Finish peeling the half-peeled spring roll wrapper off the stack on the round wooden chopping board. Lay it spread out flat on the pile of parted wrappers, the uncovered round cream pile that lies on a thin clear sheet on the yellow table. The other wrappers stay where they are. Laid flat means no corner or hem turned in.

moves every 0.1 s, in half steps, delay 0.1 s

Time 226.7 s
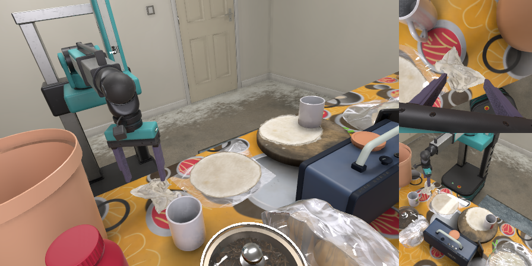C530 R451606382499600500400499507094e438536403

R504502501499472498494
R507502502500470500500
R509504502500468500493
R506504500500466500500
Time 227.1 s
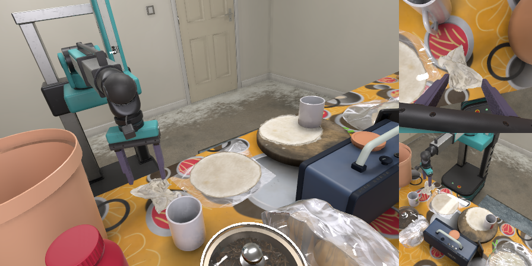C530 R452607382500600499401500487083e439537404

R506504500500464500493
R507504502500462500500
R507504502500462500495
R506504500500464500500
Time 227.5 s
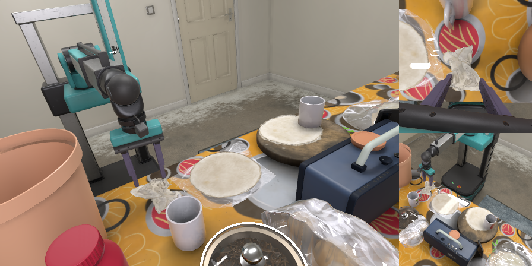C530 R453608382500600499408500461069e440538404

R508504500500466500496
R507504502500466500500
R507504502500468500497
R506504500500472500500
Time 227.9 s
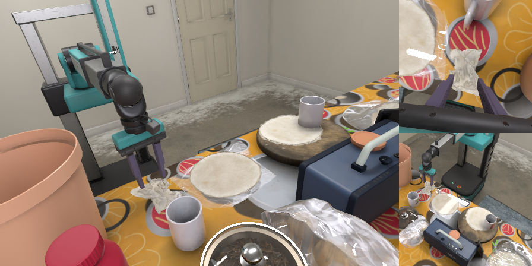C530 R455608383500600499421500439060e441538404

R506504500500474500500
R504504501500476500500
R505502503500480500500
R504502501500482500500
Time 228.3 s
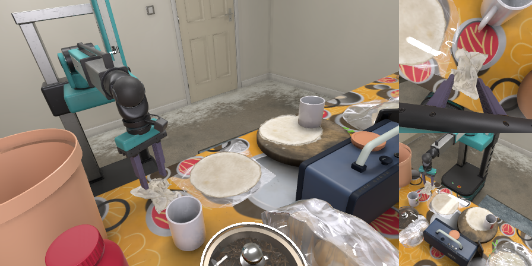C530 R456609383500600499434500425057e442539404

R504504501500484500500
R504504501500486500500
R504504501500488500500
R502504501500492500500
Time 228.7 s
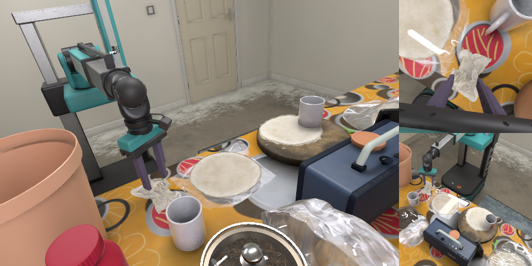C530 R457610383500600499444500417057e443540404

R502504501500494500500
hold
R502504499
R500518500
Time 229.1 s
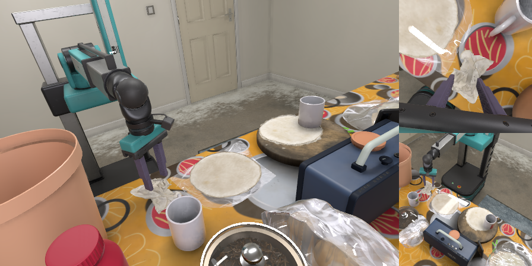C530 R457610383500600499448500415057e444540404

R500532500502500499505
R500536500
R499530498
R500518500
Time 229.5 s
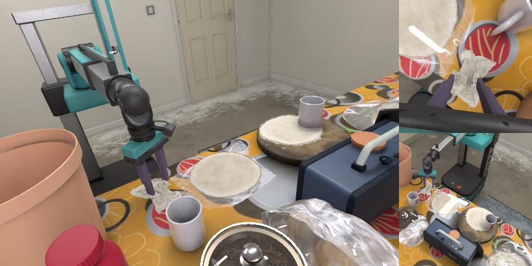C530 R457616383500600500448500415060e444545404

hold
hold
R500500500
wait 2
R500504500
R500510500
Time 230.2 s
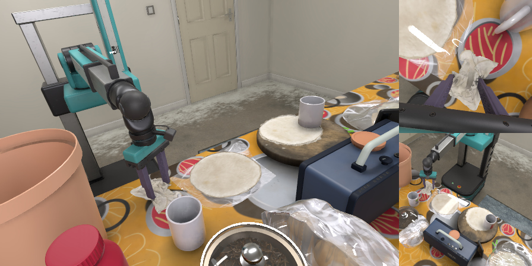C530 R457618383500600500448500415062e444547404

R500514500
R500514500
R500516500
R500520500
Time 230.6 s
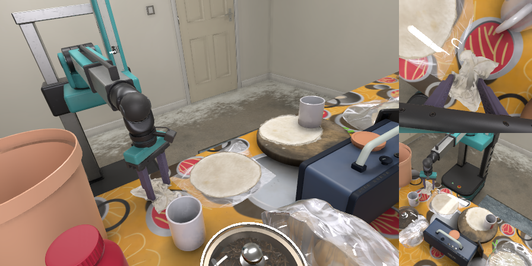C530 R457619383500600500448500415062e444548404

R500522500502500499507
hold
hold
hold
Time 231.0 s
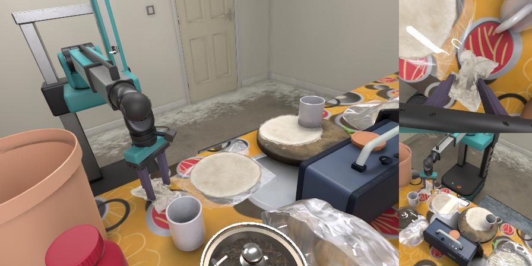C530 R457620383500600498448499415061e444548405

hold
R499518498
R499518498504500501507
R499522498
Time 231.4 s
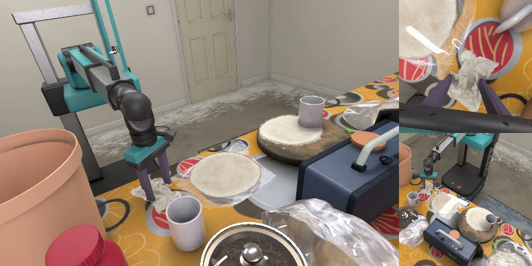C530 R458620383501600498448499415068e444548405

R498524499
R498526499
R498528499504500501508
R497528497
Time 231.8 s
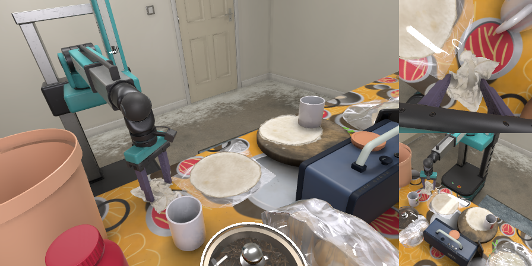C530 R458620383500600498448499415074e444549405

hold
hold
R497528497504500501507
hold
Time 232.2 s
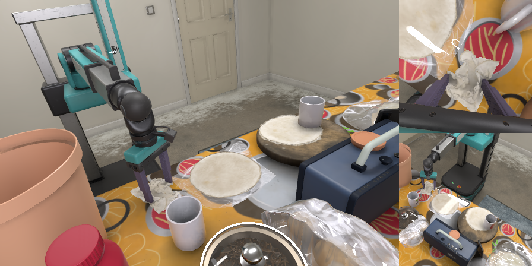C530 R457620383500600498448499415088e444549405

hold
hold
R497528497504502501508
R497530497
hold
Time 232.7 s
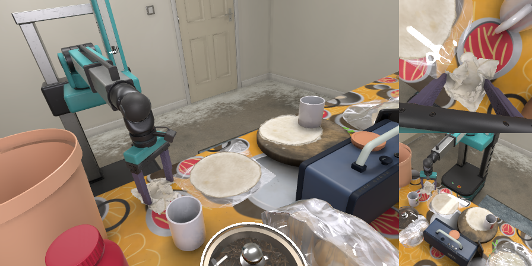C530 R457620383501600498448499415095e444549404

hold
R497528497502500501508
hold
hold
R497530497
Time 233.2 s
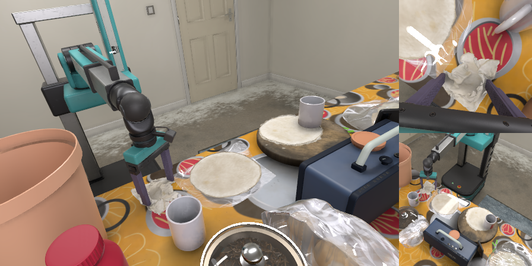C530 R457620383501600498448499415102e443549404

R497530497504500501508
hold
hold
R498528499
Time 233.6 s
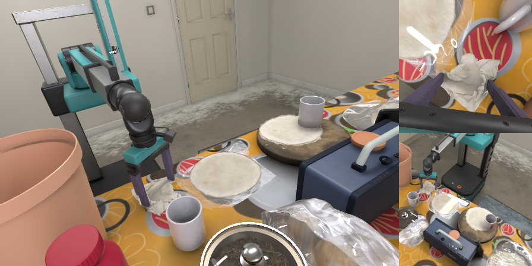C530 R457620382501600498448499415109e443549404

R497528497502500501508
R497530497
hold
hold
R497528497502502501508
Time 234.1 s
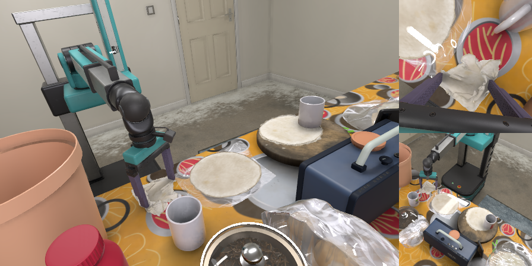C530 R457620382501600498448499415116e443549404

hold
R498530499503500503500
hold
R498528499
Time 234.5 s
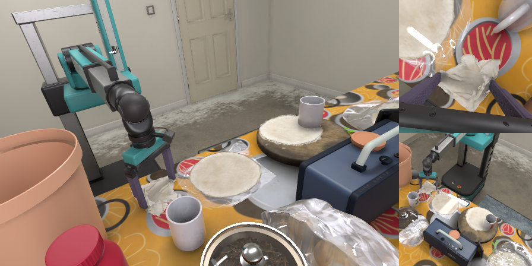C530 R457620382501600499448499415123e443549403

hold
R498530499502500501500
hold
hold
R499504498
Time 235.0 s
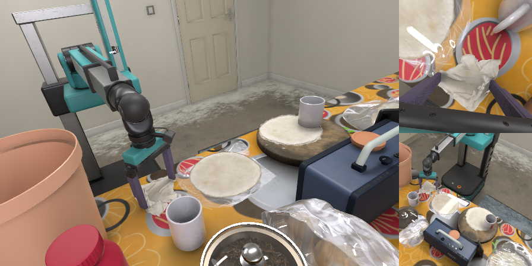C530 R457620382501600499448499415123e443549404

R498500499
R498482499
R498460501502500501500
R502448499
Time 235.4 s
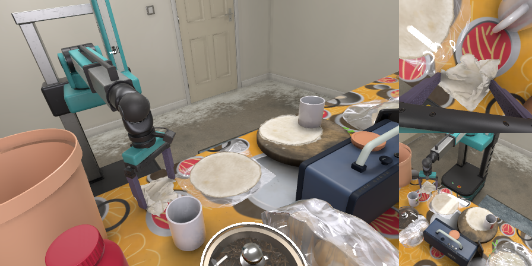C530 R457618382500600499448500415124e443547403

R502448499502500501500
R500454500
R499464498
R500480500
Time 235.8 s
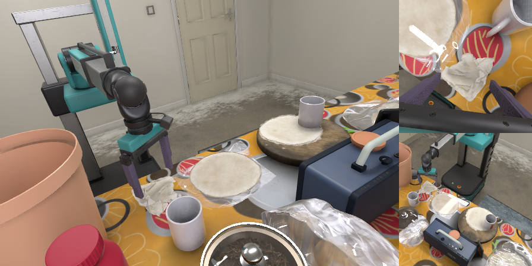C530 R457608382499600501448500415124e444538402

R500492500
hold
hold
R492510492500486500460
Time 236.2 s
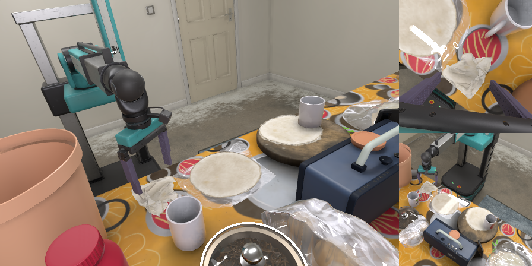C530 R457605382499600501448500415124e444535402

R483520484500472500460
R478528479502466499460
R481532483500468500500
R489536489500480500500
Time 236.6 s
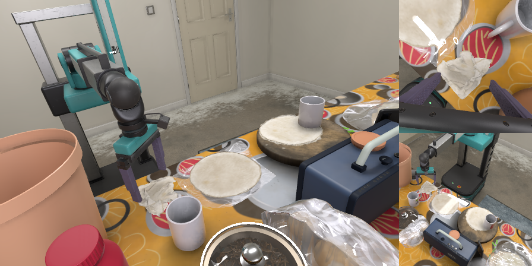C530 R453609379499600502464501407122e441538400

R495538497
R500536500
R501530502
R500520500
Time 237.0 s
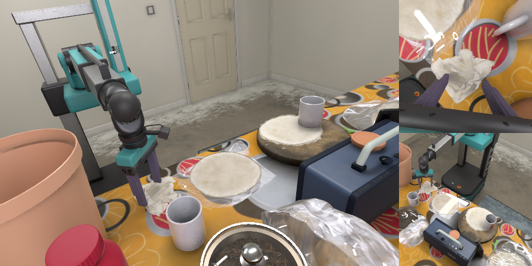C530 R452617378499600501470501405084e440545398

hold
R500500500500500500460
R500500500500500500460
R500500500500500500460
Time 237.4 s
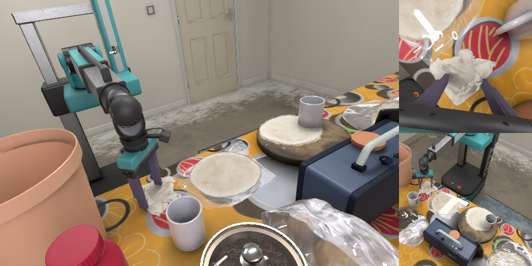C530 R452618378499600501470501405084e440547398

R500500500500500500460
R500500500500500500480
hold
hold
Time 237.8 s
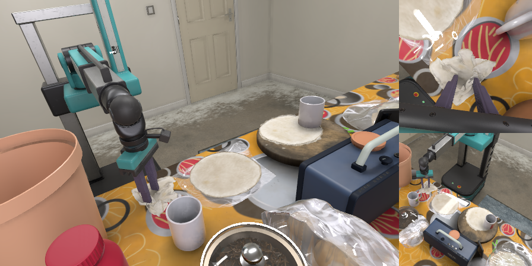C530 R452618378499600501470501405039e440547398

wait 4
R500504500
R500510500
R500514500
R501516502
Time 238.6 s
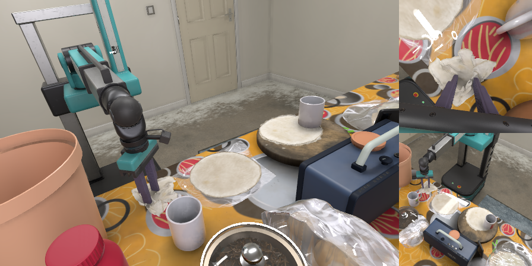C530 R452619378499600501470501405039e440548398

R501520502
R501522502502500499506
R500526500
R499526496502500501513
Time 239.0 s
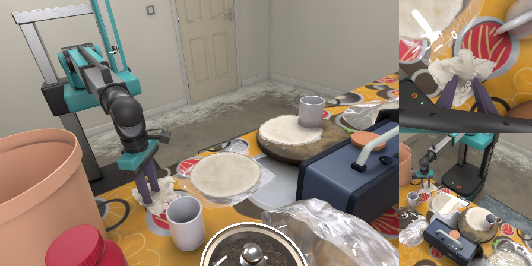C530 R452619378500600500470500405039e440548399

R498528494
R498530492504500501520
R495530491
R495530489504500501508
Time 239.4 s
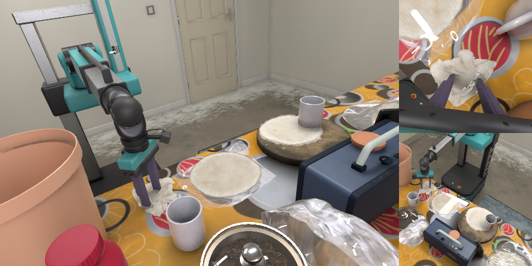C530 R452620378500600499470499405057e440549399

R495530489
R495530489506500500508
R494530487
R494532487504502501508
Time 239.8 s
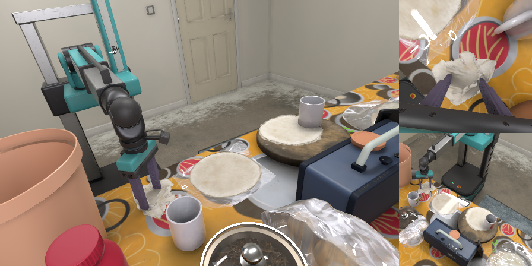C530 R452620377500600499471499404071e440549398

R495532489
R495530489507502502508
R494532487
R494532487504500501508
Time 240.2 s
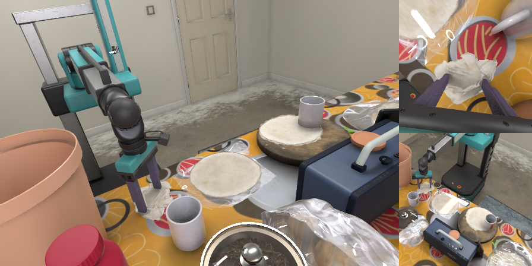C530 R452620376500600499470499405084e440549397

R495532489
R495532489504500501508
R494532487
R495532489504500501509
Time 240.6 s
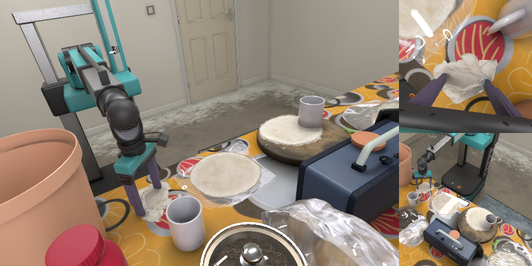C530 R451620374500600499470499404096e439549396

R494532487
R495532491
R495530491
hold
R496532493
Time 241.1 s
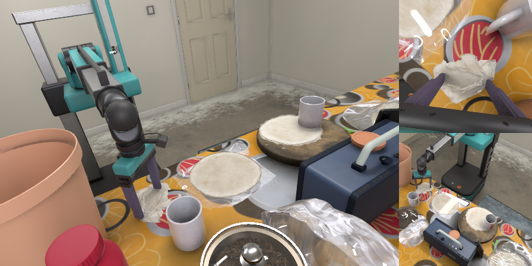C530 R451620373500600499471499404104e439549395

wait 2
R499504496
R496502493
R496484493504502501500
R497462497
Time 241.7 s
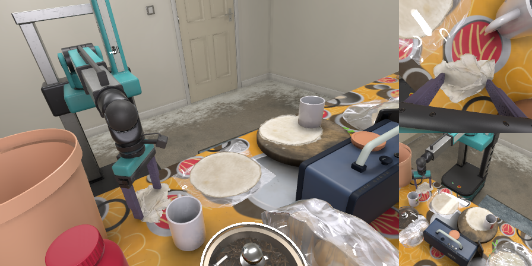C530 R451619372500600500471500404104e439548394

R501448498
R500448500502500501500
R500454500
R500464500
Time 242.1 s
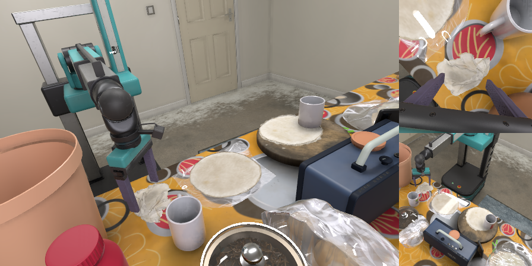C530 R451610372499600501470501405105e439540393

R500480500
R500492500
hold
hold
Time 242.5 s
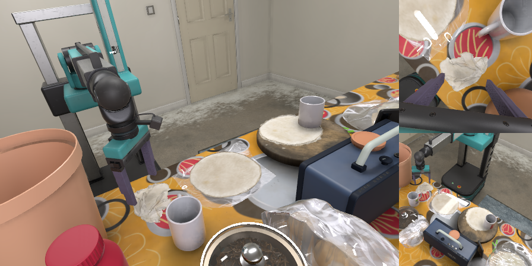C530 R451605372499600502470501405105e439536392

R500512506499514498477
R499522511499528498461
R497528511498536499500
R498528509498534499500
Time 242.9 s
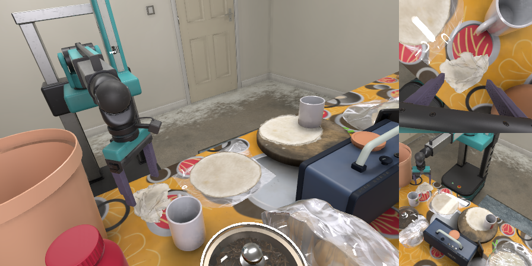C530 R450608373500600501458501409105e438538394

R500528506498522501500
R501528502500508500484
R500528500
R500528500500500500506
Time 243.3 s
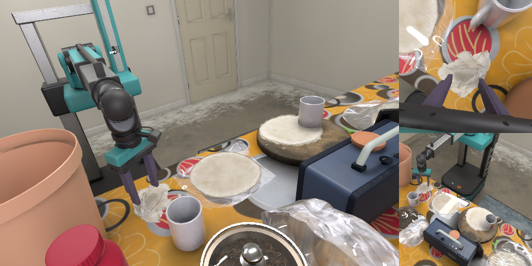C530 R450614374500600500446501416066e438543396

R500524500
R500520500
hold
R500504500
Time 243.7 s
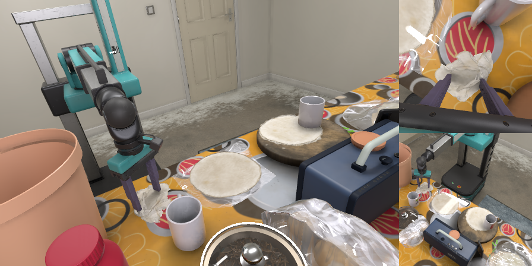C530 R450618374500600500446500416072e438547396

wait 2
R500504500
R500508500
R500514500
R500516500
